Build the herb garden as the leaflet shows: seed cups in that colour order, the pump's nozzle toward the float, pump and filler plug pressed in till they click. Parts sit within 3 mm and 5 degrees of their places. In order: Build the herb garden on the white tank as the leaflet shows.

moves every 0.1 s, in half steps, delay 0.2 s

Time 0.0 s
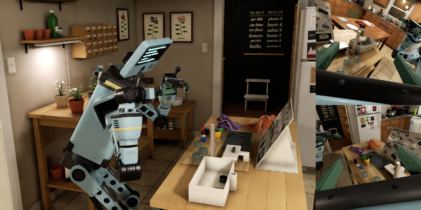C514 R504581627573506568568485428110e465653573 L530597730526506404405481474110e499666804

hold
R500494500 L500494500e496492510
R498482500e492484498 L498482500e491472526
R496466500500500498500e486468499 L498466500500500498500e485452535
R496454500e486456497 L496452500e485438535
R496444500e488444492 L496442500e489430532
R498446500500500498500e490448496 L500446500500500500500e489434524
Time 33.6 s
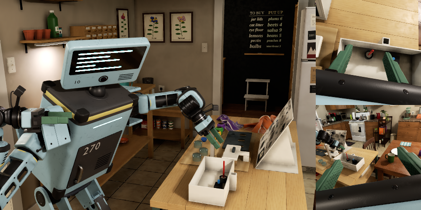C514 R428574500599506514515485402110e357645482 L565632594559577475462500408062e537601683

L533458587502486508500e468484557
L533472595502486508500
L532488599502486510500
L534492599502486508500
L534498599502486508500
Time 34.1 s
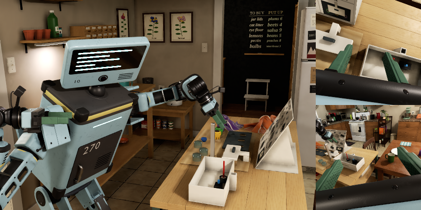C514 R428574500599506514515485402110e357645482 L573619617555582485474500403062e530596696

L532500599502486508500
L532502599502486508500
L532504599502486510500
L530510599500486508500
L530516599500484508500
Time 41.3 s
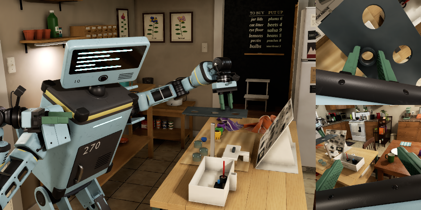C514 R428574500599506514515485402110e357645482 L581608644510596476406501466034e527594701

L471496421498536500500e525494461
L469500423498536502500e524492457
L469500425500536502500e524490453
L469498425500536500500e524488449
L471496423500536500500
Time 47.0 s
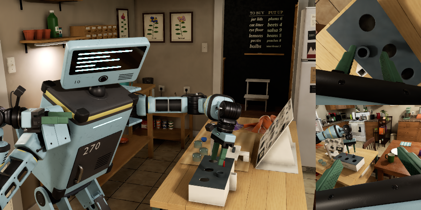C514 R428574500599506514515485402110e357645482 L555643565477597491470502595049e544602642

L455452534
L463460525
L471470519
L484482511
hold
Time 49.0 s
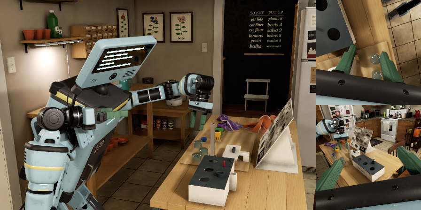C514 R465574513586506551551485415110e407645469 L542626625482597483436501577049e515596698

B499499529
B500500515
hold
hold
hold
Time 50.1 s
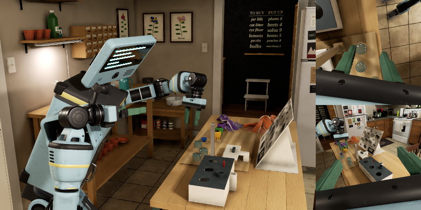C514 R477574522578506562562485423110e425645470 L537626643484597481426501567049e500596711

L507518534494464504500
L509518532494466504500
L509516532492466504500
L507518532492464502500
L509518534492464502500
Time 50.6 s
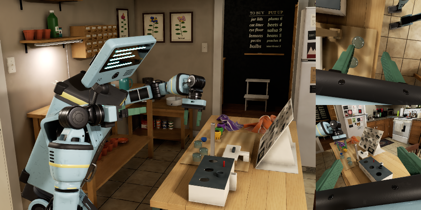C514 R477574522578506562562485423110e425645470 L539631652488595471409501541055e494600720

L509516534492466502500
L509516532492466500500
L511516532492466500500
L511518534492466500500
L509518534492466500500
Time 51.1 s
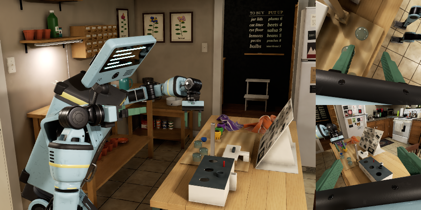C514 R477574522578506562562485423110e425645470 L542635661498592461400501508055e485603730

L509518534492464498500
L511516534492464498500
L511516534492466498500e461498525
L511516536492466496500
L511516536494466496500
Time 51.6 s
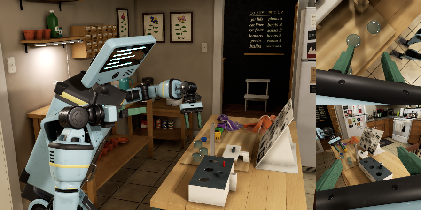C514 R477574522578506562562485423110e425645470 L544640670512588455403500475055e475606737

L511518536494466496500
L513518536494464496500
L511516538494464496500
L511516538494466494500
L511516536494466494500
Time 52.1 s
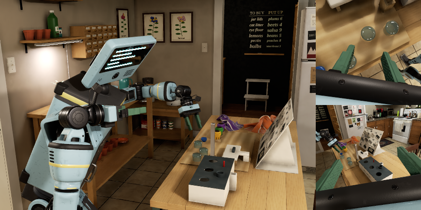C514 R477574522578506562562485423110e425645469 L548645680530585456417500444055e465606743

L511518538494466494500
L511516538494466492500
L511516538496464492500
L511516540496464494500
L509518540496466494500
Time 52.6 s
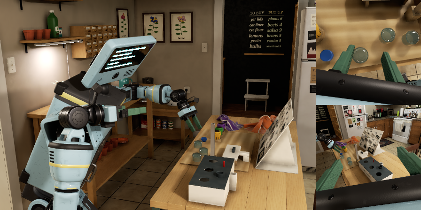C514 R477574522578506562562485423110e425645469 L551649689546581463437500422055e457606746

L511516540498466492500
L511516540498464492500
L509516540498464492500
L510518542500464492500
L510518542500464492500
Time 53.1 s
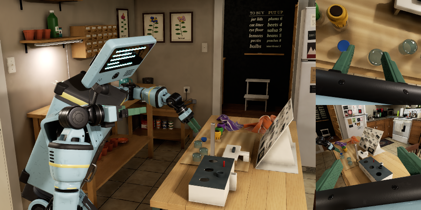C514 R477574522578506562562485423110e425645469 L554654701563575480470500405055e452606748

L510516542500466490500
L508516542500466490500
L507514540500466492500
L505508524500478496500
hold
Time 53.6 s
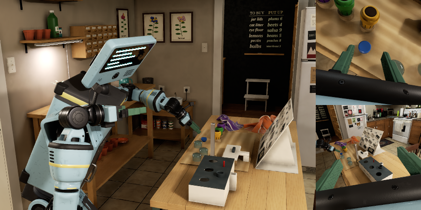C514 R477574522578506562562485423110e425645469 L556658712571570499499500400055e451607748

hold
hold
hold
L514512493502490500500
L528526487502480500500e549514484
L532534487500482500500e549516482
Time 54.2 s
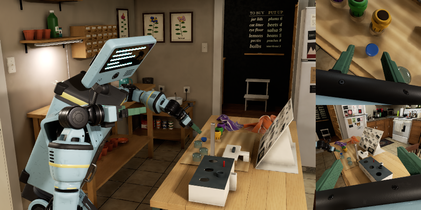C514 R477574522578506562562485423110e425645469 L557660716573568509512500401055e451608748

L530534493500488500500
L518534497
L512524502
L506512502
L502504500
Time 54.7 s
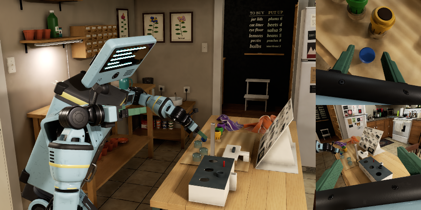C514 R478574522578506562562485423110e425645470 L564668713571569518524500403055e462612743

hold
L500500500500500500460
L500500500500500500460
L500500500500500500460
L500500500500500500461
hold
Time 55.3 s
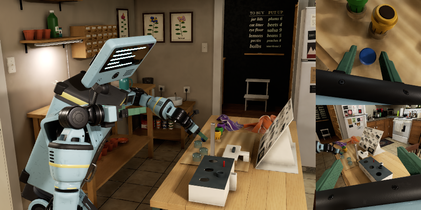C514 R477574522578506562562485423110e425645470 L565670714571568518524500403039e463613743

hold
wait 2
L500486500
L500470500
L500460500
L500458500
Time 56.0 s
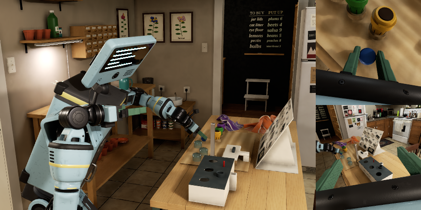C514 R477574522578506562562485423110e425645470 L565668714571568518524500403032e463613743

L500474500
L500492500
hold
hold
L489484470500506500500
L476466439500514500500
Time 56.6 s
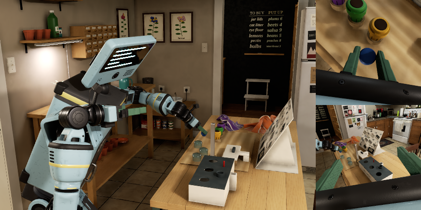C514 R477574522578506562562485423110e425645470 L565661714571568518524500403032e462611744

L467458421500516500500
L465458413500518500500
L467458409500520500500
L469460407500520500500e524492489
L472466403500520500500e533492485
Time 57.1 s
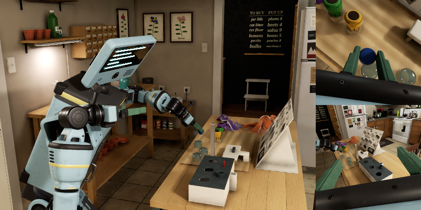C514 R477574522578506562562485423110e425645470 L558651695573568508511500401032e462610744

L476470401500520502500
L478476399500518502500
L482480397500518500500
L486486396500520500500e561504460
L490490394498520500500e562502454
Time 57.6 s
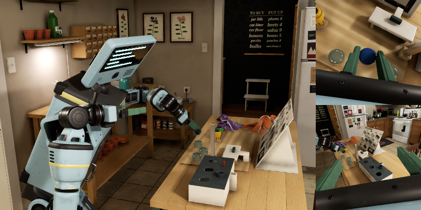C514 R477574522578506562562485423110e425645470 L550643668573569495493501400032e472609739

L492494392498520500500e566502444
L494498394500520500500
L496498394500520500500
L498498394500518500500
L500502394500518500500e555504424
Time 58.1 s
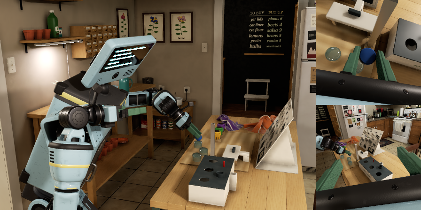C514 R477574522578506562562485423110e425645470 L548641638570569481474500403032e490610725

L502502394500520500500e547504428
L504502394498520500500e543500422
L508504394498520500500
L514506395500520500500
L516506397500520500500
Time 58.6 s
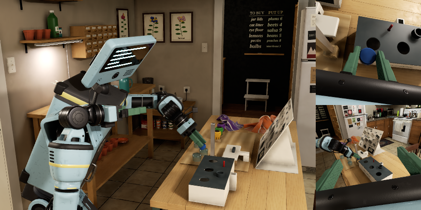C514 R477574522578506562562485423110e425645470 L549642609566569469457500410032e504612704

L520508397500520500500
L524508399498518500500e517500423
L526510403498518500500e513498423
L529508409500518498500e509500426
L525508425500516498500e506502436
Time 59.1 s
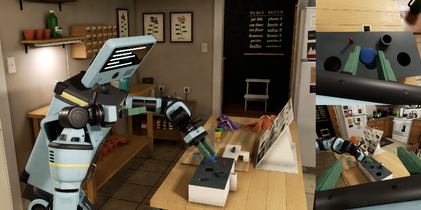C514 R477574522578506562562485423110e425645470 L554643580558569457441500419032e512613682

L522506443498512500500e502500452
L513502470
L504500492
hold
hold
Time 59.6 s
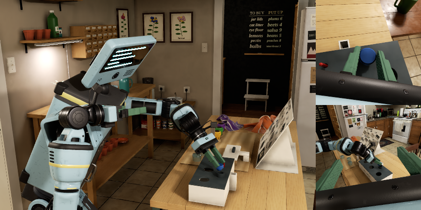C514 R477574521578506562562485423110e425645469 L560645565554569451433500426032e513613666

L504506496498500500500
L508514492
L506516494498500500500
L502514498
L500512500
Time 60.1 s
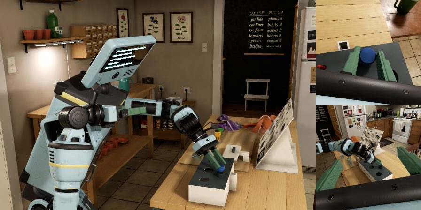C514 R477574522578506562562485423110e425645469 L561647564554568451433499426032e513614666

L500510500
hold
hold
hold
L502512502
L502516502
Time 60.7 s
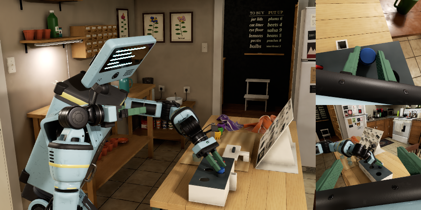C514 R477574522578506562562485423110e425645470 L561649563554568450433498426032e513616665

L502520502
L502524502
hold
hold
hold
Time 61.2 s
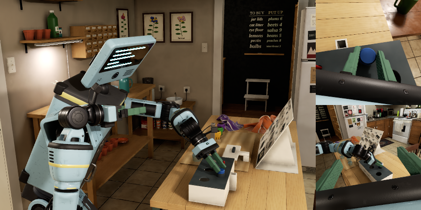C514 R477574522578506562562485423110e425645470 L561650563554567449433498426033e512617666

L502508502
L502500502
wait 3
L500498502500500500516
hold
hold
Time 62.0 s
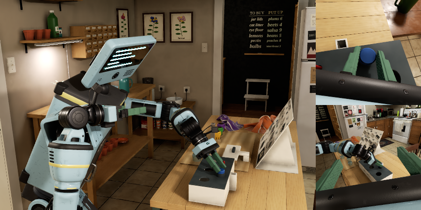C514 R477574522578506562562485423110e425645469 L561650563554568450433498426032e512617665

hold
hold
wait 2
L496478502
L492456510500498500500
L485450537500490500500
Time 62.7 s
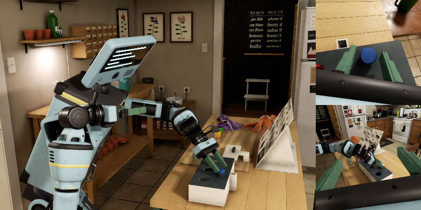C514 R477574522578506562562485423110e425645469 L561650564554568450433498426048e512616666

L478462565500484500524
L475482587500480500500e496488568
L474498599500478500500e491496576
L474506603502478500500e485504579
L476508605502478500500e481506579
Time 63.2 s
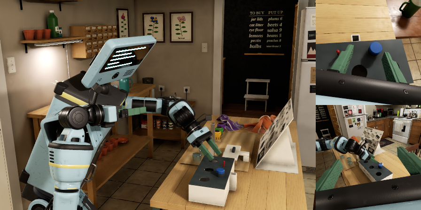C514 R477574522578506562562485423110e425645470 L556640576559568456441498419065e513612676

L482510607500476500500e477504579
L488512609500476500500
L494510610502478500500
L500510610502478502500
L504508610500478500500e459496572
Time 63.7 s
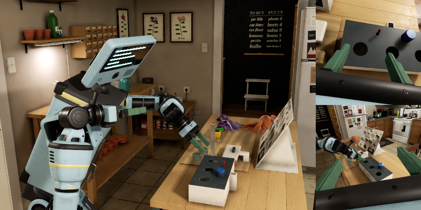C514 R477574522578506562562485423110e425645470 L550642605567567469460499409072e507613698

L508510610500476500500e455494572
L512508608500478500500e452496566
L514508608502478500500e450498562
L514508608502478500500e448496558
L516508607500478500500e446494554
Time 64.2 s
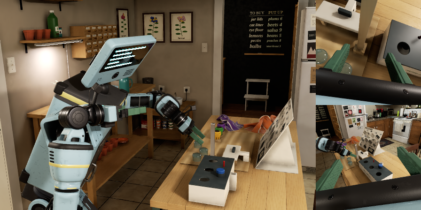C514 R477574522578506562562485423110e425645470 L551644636572567484480499402072e495613719

L516510607500478500500e448494546
L518508607500476500500e449494542
L522508605500478500500e451492538
L526508603502478500500e457492532
L530508603502478500500
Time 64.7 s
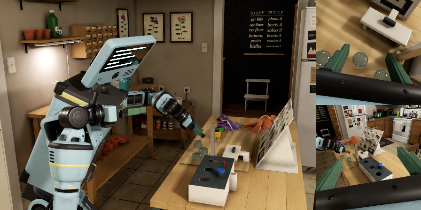C514 R477574522578506562562485423110e425645470 L556646665574567500501499400072e480611733

L534508603500478500500
L538508601500478500500
L542506599502478500500
L548508596502478500500
L549508594500478500500e508498496
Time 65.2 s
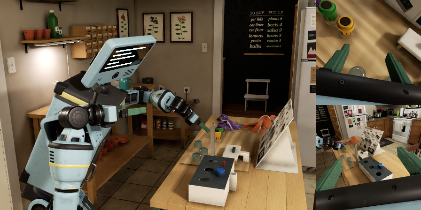C514 R477574522578506562562485423110e425645470 L564648694572567516522500402072e471610740

L553506590500478498500e516498491
L555506586502478498500e525500485
L549506576502480500500
L540504561500484500500
L523502535
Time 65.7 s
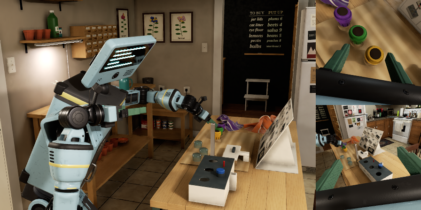C514 R477574522578506562562485423110e425645470 L579651720567567531542500409072e473610738

L508500510502498498500
hold
L500500498500500500500
hold
hold
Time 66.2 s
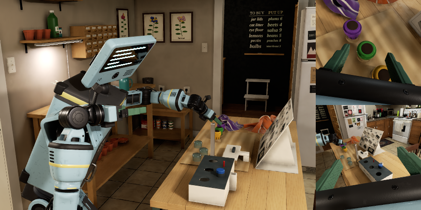C514 R477574522578506562562485423110e425645470 L584651729565567536548500413072e477611736

hold
hold
L500500498
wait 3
L510516508
L520532513500498500500
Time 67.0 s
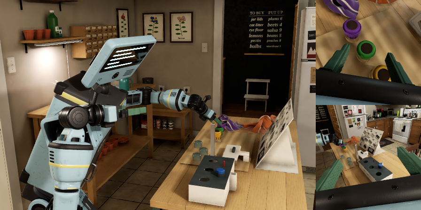C514 R477574522578506562562485423110e425645470 L584651728565567536548500413072e477611736

L525540515
L522536513
L514530509
L508522508
L506512504
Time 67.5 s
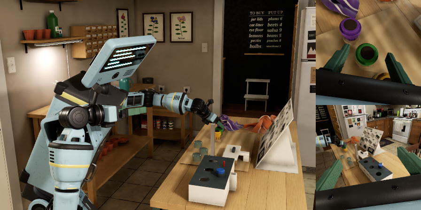C514 R478574522578506562562485423110e425645470 L589659731564567537549500413072e480614733

hold
hold
L500500500500500500474
hold
hold
